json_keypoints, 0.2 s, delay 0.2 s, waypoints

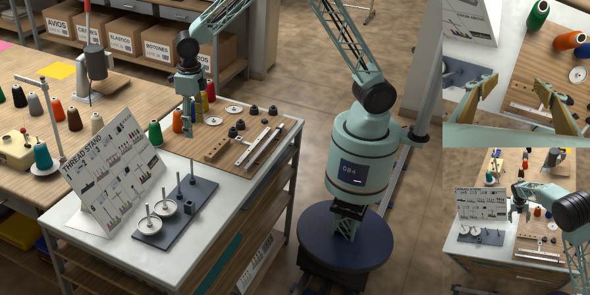R 496 -583 165, 1 5 -100, -98 -18 -2, 106. Camera 1784 256 1155, -71 -40 -58, -48 88 0
{"arm": {"points": [495.1, -588.5, 285.1, 558.1, -571.5, 166.3, 433.9, -593.9, 164.3]}}

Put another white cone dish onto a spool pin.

{"arm": {"points": [398.0, -614.1, 270.3, 461.5, -611.2, 150.6, 335.6, -603.0, 150.5]}}
